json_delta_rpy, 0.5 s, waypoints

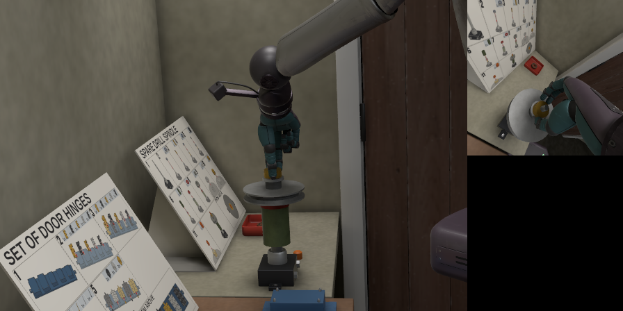R 495 183 226, -1 0 -100, 72 -69 -1, 36, tips 15 21 124, 23 72 125, 5 71 125, -10 43 56, -22 41 51. Base. Camera -563 1080 559, 78 -59 -21, -61 -79 -7

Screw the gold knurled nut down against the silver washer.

{"arm": {"position": {"x": -1.1, "y": 2.0, "z": 0.6}, "rotation": {"roll": -0.2, "pitch": -0.4, "yaw": 26.3}, "grip": 0.38, "thumb": {"thumb_x": -0.1, "thumb_y": 0.0, "thumb_z": 0.0}, "index": {"index_x": 0.0, "index_y": 1.0, "index_z": 0.0}, "middle": {"middle_x": 1.0, "middle_y": 1.7, "middle_z": 0.0}, "ring": {"ring_x": 0.1, "ring_y": -3.9, "ring_z": 6.9}, "little": {"little_x": 0.8, "little_y": -1.9, "little_z": 6.2}}, "base": {"forward": -0.1, "left": 0.1, "turn_left": 0.0}}
